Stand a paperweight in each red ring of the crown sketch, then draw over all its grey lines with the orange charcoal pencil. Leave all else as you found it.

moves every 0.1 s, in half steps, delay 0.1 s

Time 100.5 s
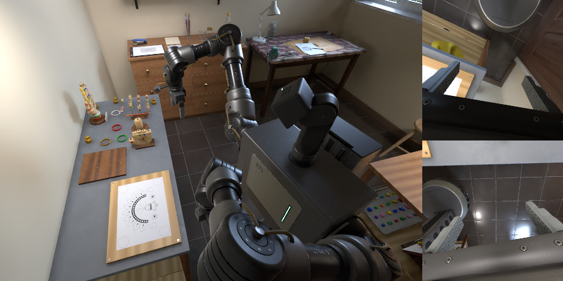C544 R463666474500600500453500589110e523580483 L504681333500600500547500412110e515585277

hold
R508500492
R519500481
R535498465
R550498450
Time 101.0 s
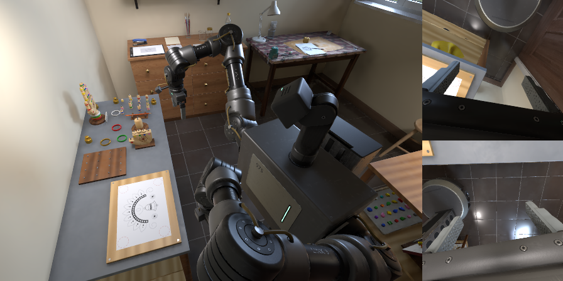C544 R466666471500600500454500589110e525580483 L504681333500600500547500412110e515585277

R560498440
R564500438
R554500446
R539500461
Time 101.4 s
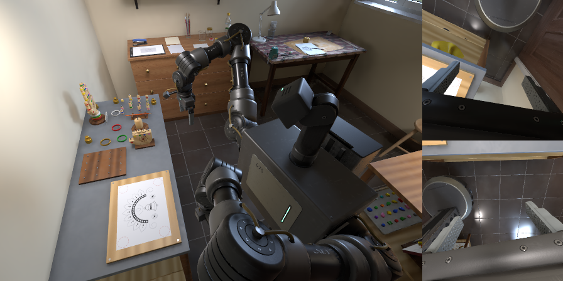C544 R476666461500600500454500589110e532579483 L504681333500600500547500412110e515585277

R521500475
R510500488
hold
hold
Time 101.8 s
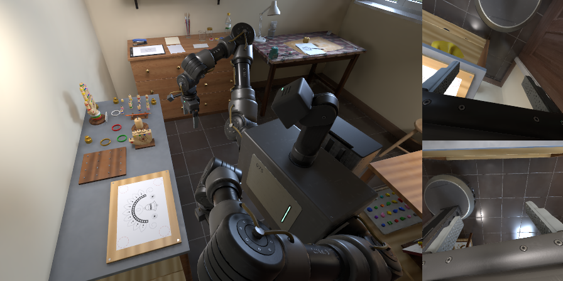C544 R480666457500600500453500589110e535579483 L504681333500600500547500411110e515585277

hold
B500500498
B500500494
B500500487
B500500479
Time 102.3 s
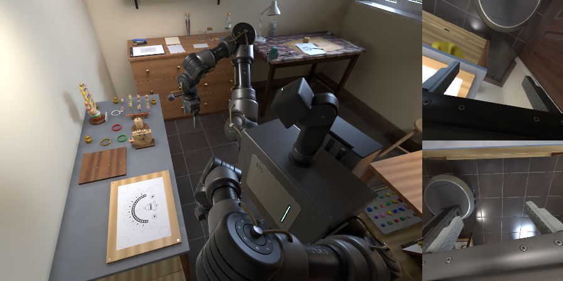C544 R482666458500600500455500589110e537579483 L503681334500600500545500411110e513585278

R502500502 B500500473
B500500467
R502500502 B500500461
B500500455
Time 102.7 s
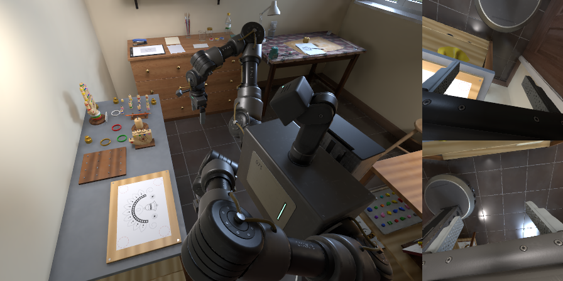C544 R491666466500600500462500593110e546579486 L502681340500600500538500407110e508585283

B500500450
B500500444
R502500500 B500500440
B500500436
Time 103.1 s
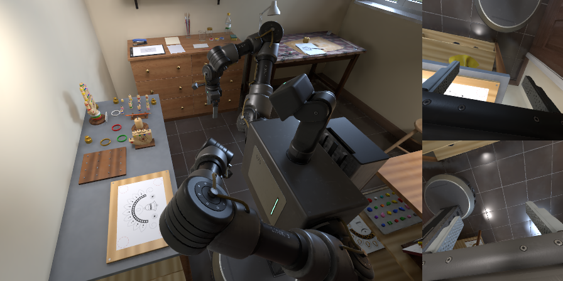C544 R509666479500600500478500597110e566579489 L500681353500600500522500403110e498585295

B500500431
R502498500 B500500426
L502500502 B500500423
B500500420
